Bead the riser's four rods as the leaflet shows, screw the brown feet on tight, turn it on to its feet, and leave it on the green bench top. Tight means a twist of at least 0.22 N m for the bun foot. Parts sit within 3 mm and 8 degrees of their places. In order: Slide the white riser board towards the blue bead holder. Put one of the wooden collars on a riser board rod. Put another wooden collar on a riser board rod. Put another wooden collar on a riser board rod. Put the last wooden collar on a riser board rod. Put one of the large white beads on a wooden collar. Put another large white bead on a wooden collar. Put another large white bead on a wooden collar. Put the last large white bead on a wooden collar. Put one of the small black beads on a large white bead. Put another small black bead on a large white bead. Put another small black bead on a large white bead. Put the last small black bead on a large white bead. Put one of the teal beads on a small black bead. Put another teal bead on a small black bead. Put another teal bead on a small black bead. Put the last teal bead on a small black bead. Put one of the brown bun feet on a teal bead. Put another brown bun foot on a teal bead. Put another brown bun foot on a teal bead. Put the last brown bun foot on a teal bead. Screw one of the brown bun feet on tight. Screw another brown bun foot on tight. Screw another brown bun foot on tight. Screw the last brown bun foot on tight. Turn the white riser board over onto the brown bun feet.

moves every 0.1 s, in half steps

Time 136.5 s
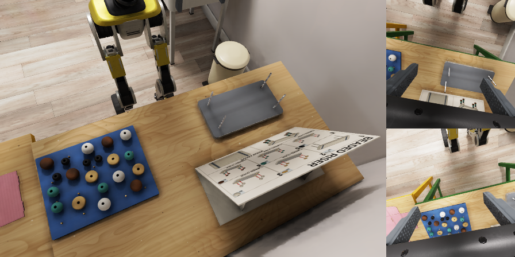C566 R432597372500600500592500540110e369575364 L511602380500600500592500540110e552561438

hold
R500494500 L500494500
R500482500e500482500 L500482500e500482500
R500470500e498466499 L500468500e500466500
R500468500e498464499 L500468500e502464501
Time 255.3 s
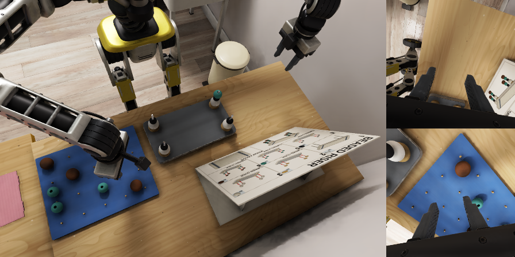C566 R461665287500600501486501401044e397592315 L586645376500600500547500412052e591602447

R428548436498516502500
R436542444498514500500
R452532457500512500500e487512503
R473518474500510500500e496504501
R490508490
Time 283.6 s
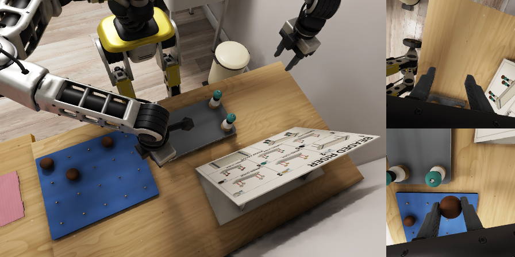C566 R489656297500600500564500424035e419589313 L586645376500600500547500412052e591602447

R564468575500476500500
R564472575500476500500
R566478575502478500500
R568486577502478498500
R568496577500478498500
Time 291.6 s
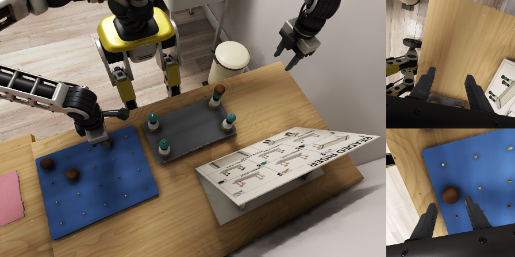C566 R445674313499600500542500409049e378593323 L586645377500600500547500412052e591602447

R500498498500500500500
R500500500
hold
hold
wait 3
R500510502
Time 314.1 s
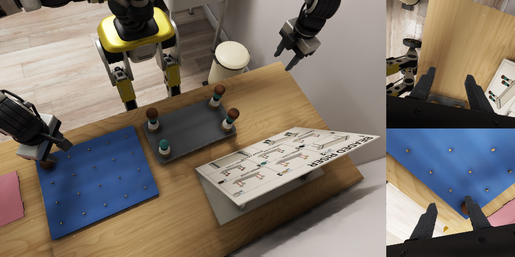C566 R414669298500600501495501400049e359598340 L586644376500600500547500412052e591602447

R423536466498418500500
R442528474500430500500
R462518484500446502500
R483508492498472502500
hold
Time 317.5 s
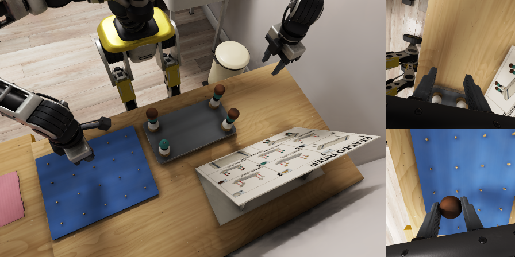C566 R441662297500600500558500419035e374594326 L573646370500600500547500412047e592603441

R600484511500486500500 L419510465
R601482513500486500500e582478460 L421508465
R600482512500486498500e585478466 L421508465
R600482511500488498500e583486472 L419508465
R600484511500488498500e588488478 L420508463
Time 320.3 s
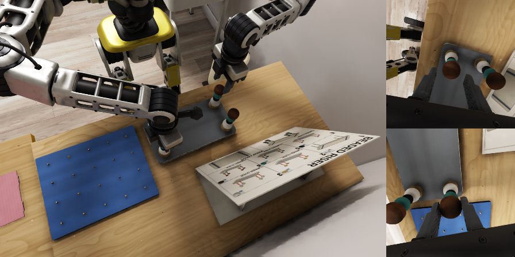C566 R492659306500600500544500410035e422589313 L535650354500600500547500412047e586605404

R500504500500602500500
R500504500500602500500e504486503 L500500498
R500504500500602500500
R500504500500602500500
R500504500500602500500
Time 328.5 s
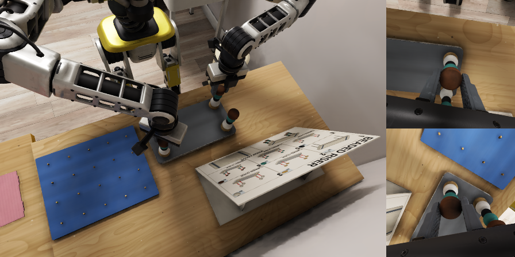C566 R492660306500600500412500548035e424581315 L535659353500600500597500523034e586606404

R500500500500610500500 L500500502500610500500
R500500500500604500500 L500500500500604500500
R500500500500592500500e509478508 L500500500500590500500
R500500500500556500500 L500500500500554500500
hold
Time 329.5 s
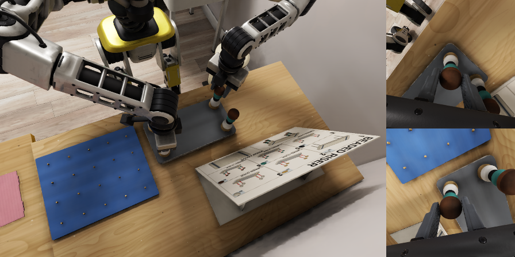C566 R492660306500600500479500598049e426577316 L535659353500600500581500442049e586605404

R500500500
hold
R500500500500492500500 L500500500500492500500
R500500500500450500500 L500500500500452500500
R500500500500408500500 L500500500500408500500
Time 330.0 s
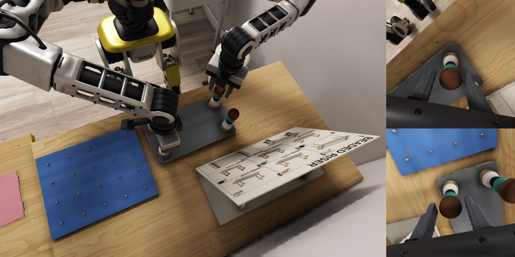C566 R492659306500600500454500589049e426578316 L535659353500600500593500464048e586605404

R498500500500388500500 L500500500500388500500
R500500500500384500500 L500500500500384500500
R500500500500384500500 L500500502500384500500e500498500
R500500500500384500500 L500500502500384500500
R500500500500384500500 L500500500500384500500
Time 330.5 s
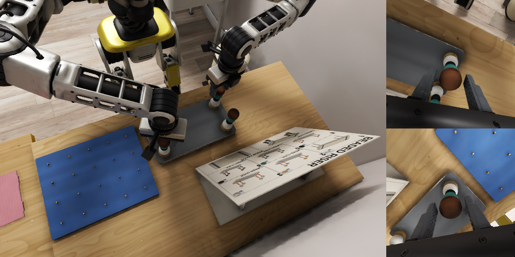C566 R492659306500600500400500500049e424583314 L535659353500600500574500567048e586606404

R500500500500384500500 L500500500500384500500
R500502500500384498500e496510497 L500500500500384500500
R500502500500384498500 L500500500500384502500
R500500500500384500500 L500500500500384502500e502496502
R500500500500384500500 L500500500500384500500
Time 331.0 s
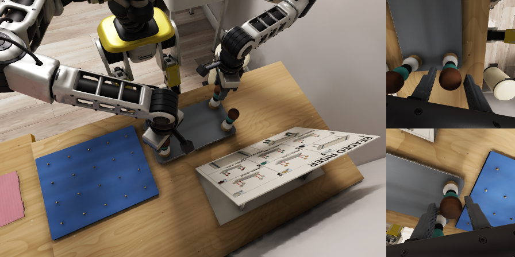C566 R492660306500600500455500410049e422586313 L535659353500600500474500596048e586607404

R500500500500384500500 L500500498500384500500
R500498500500384500500 L500500500500384500500
R500500500500384500500e500506498 L500500500500384500500
R500500500500386498500 L500500500500384500500
R500500500500386498500 L500500500500384500500
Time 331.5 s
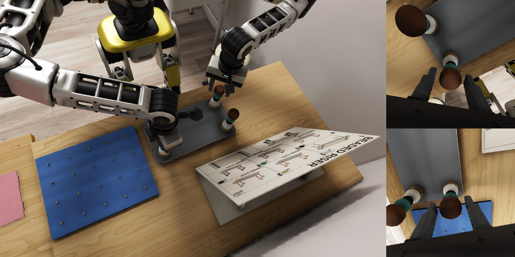C566 R492659306500600500559500419049e422589313 L535659353500600500402500520048e586607404

R500502500500384500500 L500500500500384500500
R500502500500384500500e498504500 L500500500500384500500
R500500500500384500500 L500500500500384500500
R500498500500384500500 L500500500500384500500
R500500500500384500500 L500500500500384500500e500500500
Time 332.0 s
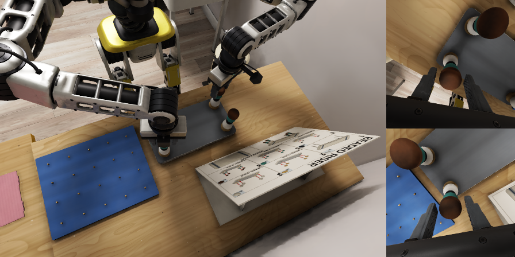C566 R492659306500600500599500517049e421592312 L535659353500600500438500421048e586609404

R500500500500384500500 L500500500500384500500
R500500500500384500500 L500500500500384500500
R500500500500384500500 L500502500502384500500
R500500500500390500500e500502500 L500500500502392500500e498502498
R500500500500422500500 L500500500500424500500
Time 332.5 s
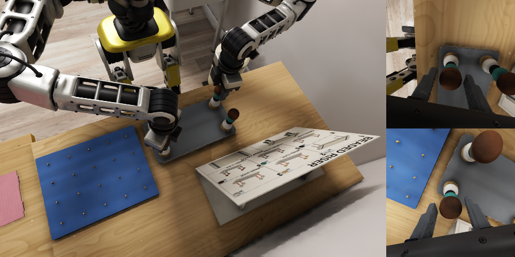C566 R492660306500600500535500594049e421594312 L535659353500600500536500407048e585610404

R500500500500460500477 L500500500500460500477
R500500500500484500500 L500500500500484500500
R500500500
hold
R500500500500508500500 L500500500500508500500
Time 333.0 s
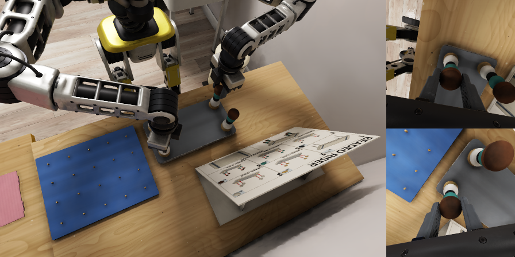C566 R492660306500600500524500597035e421594312 L535659353500600500547500411035e585610404

R500500500500548500500 L500500500500546500500
R500500500500590500500 L500500500500588500500
R500500500500606500500 L500500500500608500500
R500500500500610500500e502488500 L500500500500610500500e502490498
R500500500500610500500 L500500500500610500500
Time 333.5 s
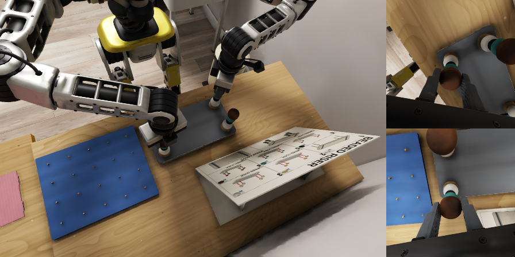C566 R492660306500600500590500545035e421593312 L535659353500600500463500407035e586609404

R500500500500610500500 L500500500500610500500
R500500500500612500500 L500500500500612500500
R500500500500612500500 L500500500500612500500
R500500500500610500500e506490501 L500500500500610500500
R500500500500610500500 L500500500500610500500
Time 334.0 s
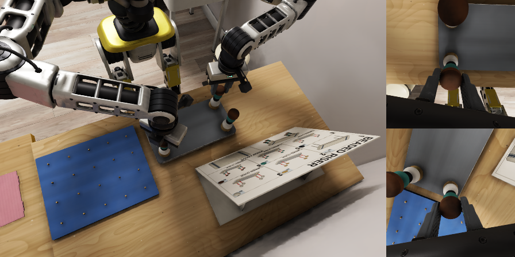C566 R492660306500600500583500444035e421591312 L535659353500600500401500486035e586608404

R500500500500610500500 L500500500500610500500
R500500500500610500500e504488503 L500500500500610500500e498492500
R500500500500612500500 L500500500500612500500
R500500500502612500500 L500500500500612500500
R500500500502610500500 L500500500500610500500
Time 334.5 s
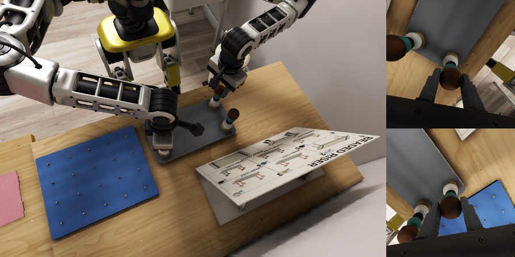C566 R492660306500600500493500400035e422588313 L535659353500600500439500579035e586607404

R500500500500610500500 L500500500500610500500
R500500500500610500500e505486503 L500500500500610500500
R500500500502610500500 L500500500500610500500
R500500500502612500500 L500500500500612500500e498494498
R500500500500612500500 L500500500500612500500
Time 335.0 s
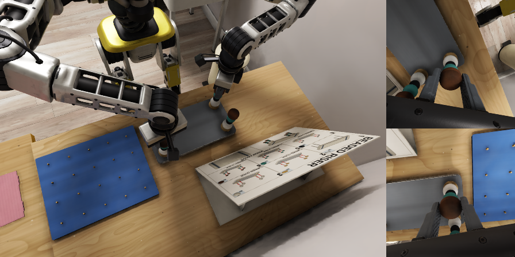C566 R492660306500600500410500457035e423585313 L535660353500600500539500592035e586607404

R500500500500610500500 L500500500500610500500
R500500500500610500500e505482505 L500500500500610500500
R500500500500610500500 L500500500500610500500
R500500500500610500500 L500500500500612500500
R500500500500612500500 L500500500500612500500e498492498
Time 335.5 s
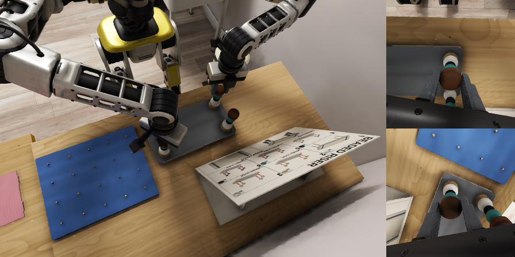C566 R492660306500600500418500557035e424581315 L535660353500600500599500512035e586607404

R500500500500610500500 L500500500500610500500
R500500500500604500500 L500500500500604500500
R500500500500590500500 L500500500500590500500
R500500500500554500500 L500500500500554500500
R500500500500520500500
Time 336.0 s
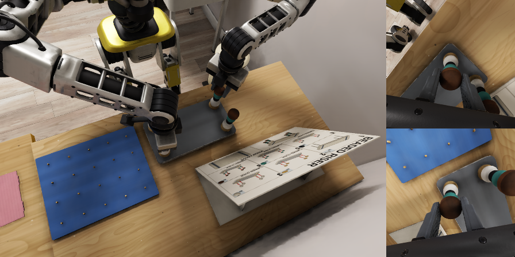C566 R492660306500600500478500598035e425578316 L535660353500600500581500442035e586606404

L500500500500504500500
hold
hold
R500500500500498500514 L500500500500498500514
R500500500500498500513 L500500500500498500513
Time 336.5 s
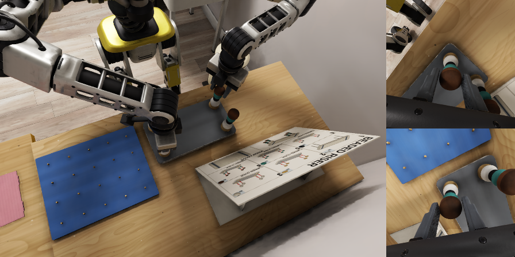C566 R492660306500600500478500598049e425578316 L535660353500600500581500442048e586606404

R500500500500500500500 L500500500500500500500
hold
R500500500500492500500 L500500500500492500500
R500500500500452500500 L500500500500452500500
R500500500500408500500e496510497 L500500500500408500500
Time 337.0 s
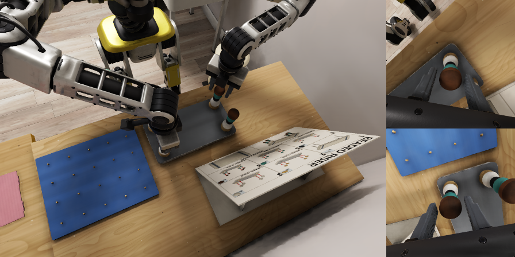C566 R492660306500600500455500589048e425579315 L535660353500600500593500464048e586606404

R500500500500388500500 L500500500500388500500e500498500
R500500500500384500500 L500500500500384500500
R500500500500384500500 L500500500500384500500
R500500500500384500500 L500500500500384500500
R500500500500384500500 L500500500500384500500
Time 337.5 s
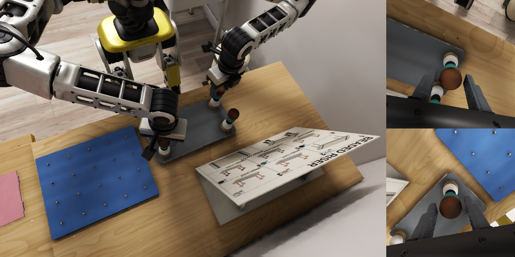C566 R492660306500600500400500500048e424583314 L535660353500600500575500567048e586606404

R500500500500384500500 L500500500500384500500e498498498
R500502500500384500500 L500500500500384500500
R500500500500384500500 L500500500500384500500
R500500500500384498500e494506499 L500500500500384500500
R500500500500384498500 L500500500500384500500
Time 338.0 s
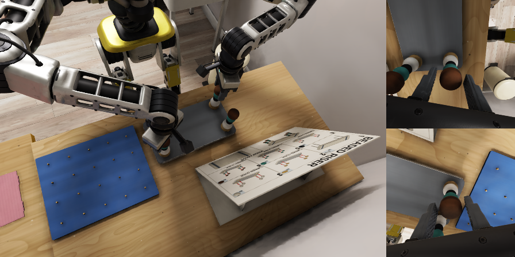C566 R492660306500600500455500411048e422587313 L535660353500600500474500597048e586607404

R500500500500384500500 L500500500500384500500
R500500500500384500500 L500500500500384500500e500498500
R500500500500384500500 L500500500500384500500
R500500500500384500500 L500500500500384500500
R500500500500384500500 L500500500500384500500
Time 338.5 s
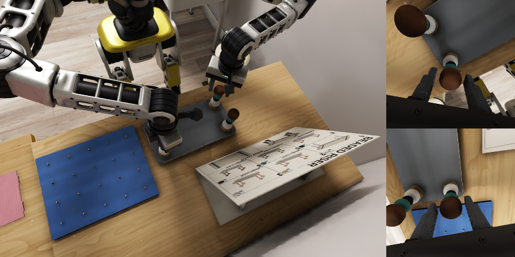C566 R492660306500600500560500420048e422590313 L535660353500600500402500520048e586608404

R500500500500384500500e498502500 L500500500500384500500
R500502500500384500500 L500500500500384500500
R500500500500384500500 L500500500500384498500
R500500500500384500500 L500500500500384498500e502496500
R500500500500384500500 L500500500500384500500
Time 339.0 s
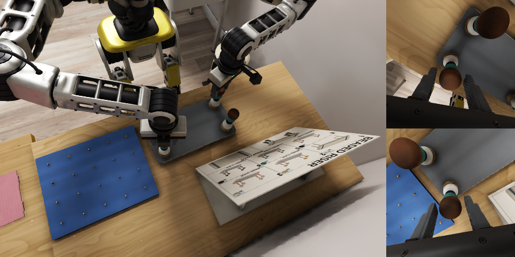C566 R492660306500600500598500517048e421592312 L535660353500600500438500422048e586609404

R500500500500384500500 L500500500500384500500
R500500500500384500500 L500500500500384500500
R500500500500384500500e500500500 L500500500500384500500
R500500500500392500500 L500500500500390500500
R500500500500424500500 L500500500500424500500
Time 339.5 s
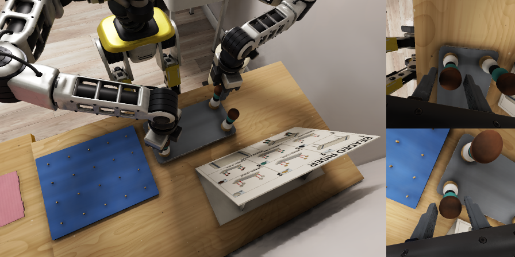C566 R492660306500600500535500594048e421594312 L535660353500600500537500407048e586610404

R500502500500460500478 L500500500500460500477
R500500500500484500500 L500500500500484500500
hold
hold
R500500500500508500500 L500500500500508500500
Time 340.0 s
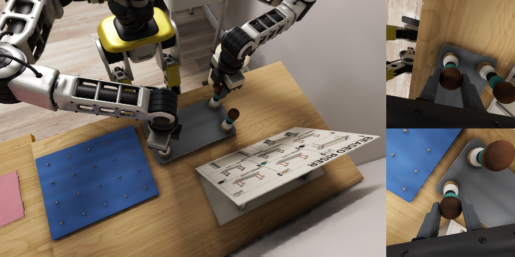C566 R492660306500600500524500597035e421594312 L535660353500600500547500411034e585610404

R500500500500546500500 L500500500500546500500
R500500500500588500500 L500500500500588500500
R500500500500608500500 L500500500500608500500
R500500500500610500500e504488501 L500500500500610500500e500490498
R500500500500610500500 L500500500500610500500
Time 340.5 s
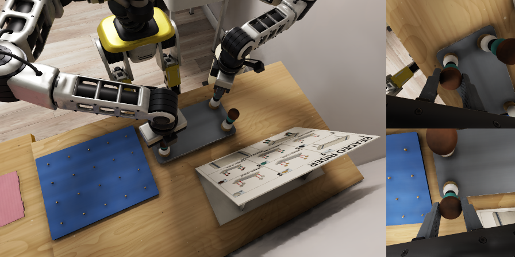C566 R492660306500600500589500545035e421593312 L535660353500600500463500407034e586609404

R500500500502610500500 L500500500500610500500
R500500500502610500500 L500500500500612500500
R500500500500612500500 L500500500500612500500
R500500500500612500500e502486502 L500500500500610500500
R500500500500610500500 L500500500500610500500
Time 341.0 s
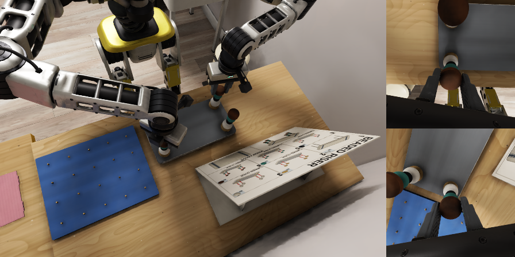C566 R492660306500600500583500444035e421591312 L535660353500600500401500486034e586609404

R500500500500610500500 L500500500500610500500e500492500
R500500500500610500500 L500500500500610500500
R500500500500612500500 L498500500500612500500
R500500500500612500500 L498500500500612500500
R500500500502610500500 L498500500500610500500
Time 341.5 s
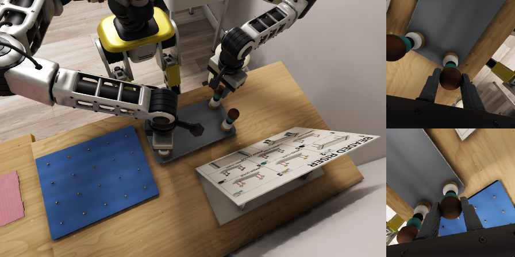C566 R492660306500600500493500400035e422589313 L535660353500600500439500579034e586608404

R500500500502610500500 L498500500500610500500
R500500500502610500500e505488503 L498500500500612500500
R500500500502610500500 L498500500500612500500e502490500
R500500500500612500500 L500500500500610500500
R500500500500612500500 L498500500500610500500
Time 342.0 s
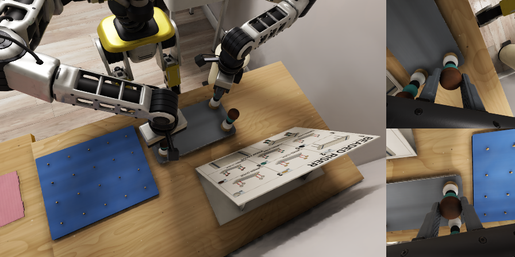C566 R492660306500600500410500457035e423586313 L535660353500600500538500592034e586606404

R500500500500610500500 L498500500500610500500
R500500500500610500500e505484505 L498500500500612500500
R500500500500610500500 L500500500500612500500
R500500500500610500500 L500500500500610500500
R500500500500612500500 L500500500500610500500e500492500
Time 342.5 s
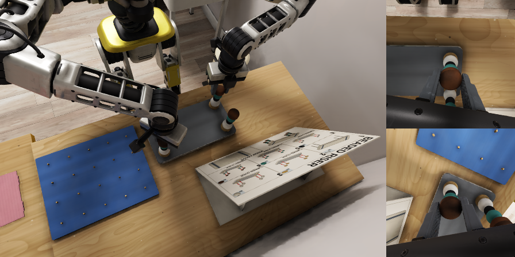C566 R492660306500600500418500557035e424582314 L535660353500600500599500513034e586606404

R500500500500610500500 L500500500500610500500
R500500500500604500500 L500500500500604500500
R500500500500590500500 L500500500500590500500
R500498500500554500500 L500500500500554500500
R500498500500520500500 L500500500500520500500
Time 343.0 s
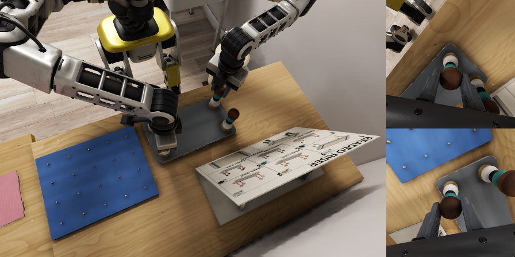C566 R492660306500600500478500598035e425579315 L535660353500600500581500442034e586606404

hold
hold
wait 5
R500496500500500500514 L500500500500500500514
hold
hold
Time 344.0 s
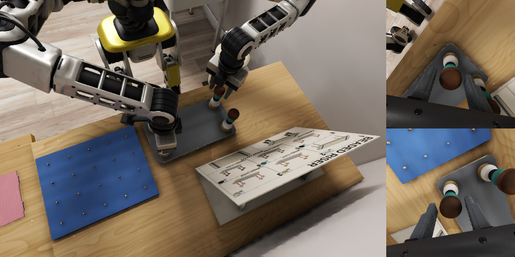C566 R492660306500600500479500598049e425579316 L535660353500600500581500441048e586606404

hold
R500502500500474500500 L500500500500474500500
R500502500500430500500 L500500500500430500500
R500500500500400500500e496510497 L500500500500400500500
R500500500500390500500 L498500500500390500500e498500498
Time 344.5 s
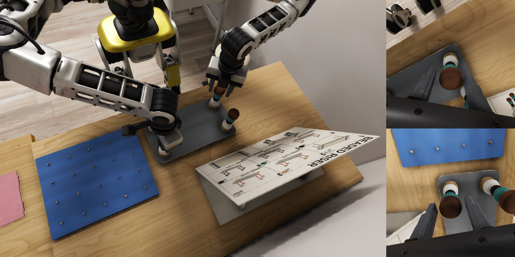C566 R492660306500600500438500579049e425580315 L535660353500600500598500483048e586606404

R500500500500390500500 L500500502500390500500
R498502500500390500500 L500500500500390500500
R500502500500390500500 L500500500500390500500
R500500500500390500500 L500500500500390500500e498498498
R500500500500390500500 L500500500500388500500
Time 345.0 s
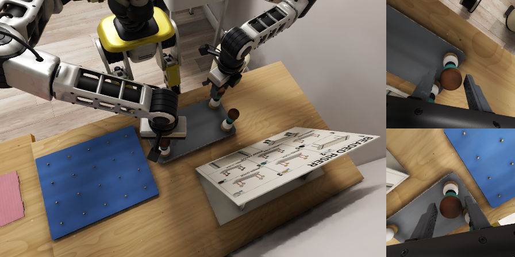C566 R492660306500600500401500486049e423584314 L535660353500600500564500577048e586606404

R500500500500390500500 L500500500500388500500
R500500500500390500500 L500500500500390500500
R500500500500390500500 L500500500500390500500
R500500500500390500500 L500500500500390500500e504496503
R500500500500390500500e498506500 L500500500498390500500
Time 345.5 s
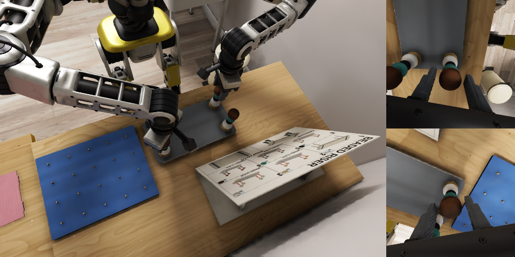C566 R492660306500600500463500407049e422588313 L535660353500600500465500594048e586607404

R500500500500390498500 L500500500498390500500
R502498500500390498500 L500500500500390500500
R500502502500390500500 L500502500500390500500
R500500500500390500500 L500500500500390500500
R500500500500390500500e498504500 L500500500500388500500
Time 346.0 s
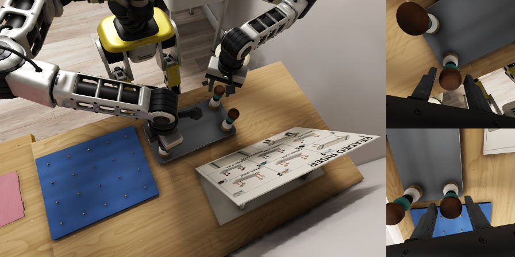C566 R492660306500600500562500422049e421591312 L535660353500600500401500516048e586608404

R500500500500390500500 L500500500500388500500
R500500500500390500500 L500500500500390500500
R500500500500390500500 L500500500500390500500
R500500500500390500500 L500500500500390500500
R500500500500390500500e500502500 L500500500500390500500e500498500
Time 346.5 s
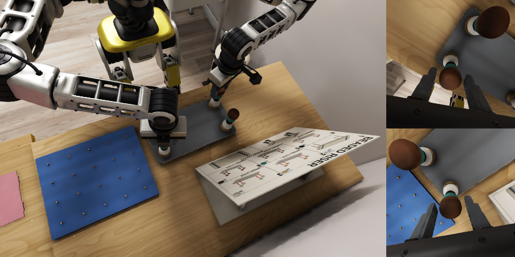C566 R492660306500600500599500515049e421593312 L535660353500600500437500422048e586609404

R500500500500410500500 L500500500500410500500
R500500500500448500500 L500500500500448500500
R500500500500478500477 L500500500500480500477
L500500500500494500500
R500500500
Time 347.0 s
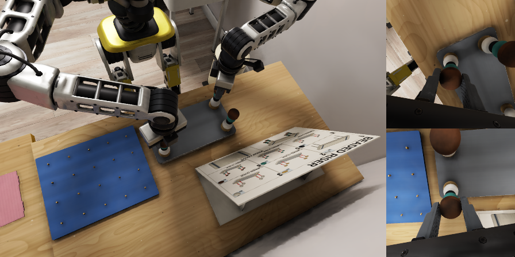C566 R492660306500600500582500557035e421593312 L535660353500600500478500402035e586609404

hold
R500500500500526500500 L500500500500526500500
R500500500500572500500 L500500500500572500500
R500500500500604500500 L500500500500604500500
R500500500500612500500 L500500500500612500500
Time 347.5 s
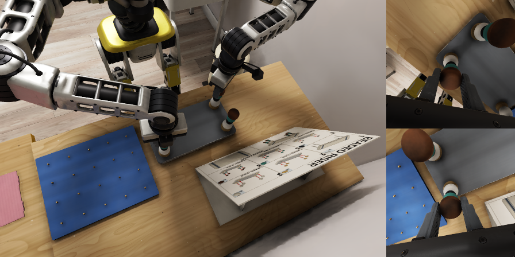C566 R492660306500600500599500514034e421593312 L535660353500600500436500423035e586609404

R500500500500612500500e500486502 L500500500500614500500
R500500500500612500500 L500500500500614500500
R500500500500614500500 L500500500500614500500
R500500500500614500500 L500500498500614500500e502490500
R500500500500614500500 L498500498500612500500
